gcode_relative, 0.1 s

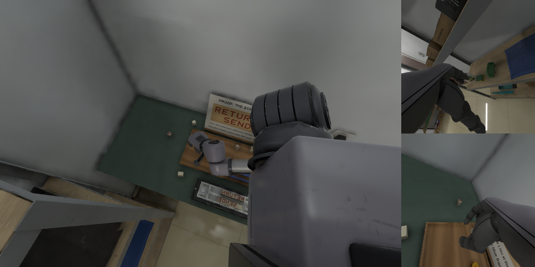R 232 -355 903, 4 -2 -100, 70 -72 4, 16, tips 15 25 124, 22 68 125, 5 43 74, -11 40 66, -27 37 60. L 276 281 933, -1 34 -94, -92 -37 -12, 96, tips 15 12 123, 26 -105 124, 5 -106 125, -16 -106 122, -40 -102 103. Base. Head -83 66. Camera 167 -59 1751, 5 -40 -91, -99 -12 0

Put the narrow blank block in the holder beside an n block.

T1 G91 G1 X3.4 Y-11.7 Z-1.6 A-0.1 B-0.1 C-7.4 S16.5
